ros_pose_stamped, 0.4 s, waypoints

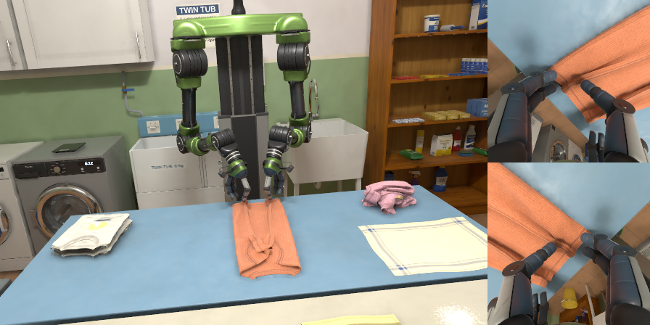R 343 -61 906, 0 0 -100, -77 -64 0, 37, tips 0 -27 146, 12 26 147, -12 26 147. L 342 79 904, 0 0 -100, 79 -61 0, 36, tips 0 27 146, 12 -26 147, -12 -26 147. Base. Camera 1620 -101 1458, -95 5 -31, 7 100 -6
right_pose: {position: {x: 0.3426, y: -0.0611, z: 0.9055}, orientation: {x: -0.906, y: 0.422, z: -0.001, w: 0.001}}
right_gripper: {position: 0.0366}
right_thumb: {thumb_x: 0.0000, thumb_y: -0.0274, thumb_z: 0.1457}
right_index: {index_x: 0.0115, index_y: 0.0261, index_z: 0.1466}
right_middle: {middle_x: -0.0115, middle_y: 0.0264, middle_z: 0.1470}
left_pose: {position: {x: 0.3417, y: 0.0789, z: 0.9043}, orientation: {x: 0.897, y: 0.443, z: 0.002, w: 0.001}}
left_gripper: {position: 0.0358}
left_thumb: {thumb_x: 0.0000, thumb_y: 0.0270, thumb_z: 0.1456}
left_index: {index_x: 0.0115, index_y: -0.0259, index_z: 0.1466}
left_middle: {middle_x: -0.0115, middle_y: -0.0258, middle_z: 0.1470}
base: {forward: 0.0000, left: 0.0000, turn_left: 0.000}

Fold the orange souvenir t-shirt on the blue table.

right_pose: {position: {x: 0.3414, y: -0.0604, z: 0.8752}, orientation: {x: -0.906, y: 0.424, z: -0.001, w: 0.001}}
right_gripper: {position: 0.0363}
right_thumb: {thumb_x: 0.0000, thumb_y: -0.0275, thumb_z: 0.1457}
right_index: {index_x: 0.0115, index_y: 0.0262, index_z: 0.1465}
right_middle: {middle_x: -0.0115, middle_y: 0.0265, middle_z: 0.1470}
left_pose: {position: {x: 0.3406, y: 0.0796, z: 0.8742}, orientation: {x: 0.897, y: 0.443, z: -0.002, w: -0.002}}
left_gripper: {position: 0.0355}
left_thumb: {thumb_x: 0.0000, thumb_y: 0.0271, thumb_z: 0.1455}
left_index: {index_x: 0.0115, index_y: -0.0260, index_z: 0.1465}
left_middle: {middle_x: -0.0115, middle_y: -0.0259, middle_z: 0.1469}
base: {forward: 0.0001, left: 0.0001, turn_left: 0.000}
